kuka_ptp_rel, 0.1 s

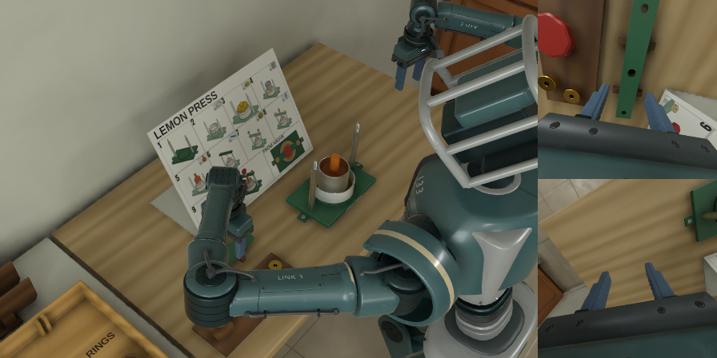R joints 118 76 -108 106 -81 98 -140, 403 -395 1044, 0 0 -100, 17 98 0, 55. L joints 96 52 -105 106 -88 79 -36, 449 234 923, 0 -1 -100, 100 1 0, 57. Torso joints 394. Base. Camera -165 811 2033, 45 -52 -73, -75 -66 1

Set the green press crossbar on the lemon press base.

L: PTP_REL {A1 -0.16, A2 0.10, A3 -0.13, A4 -0.12, A5 -0.14, A6 -0.01, A7 0.32}
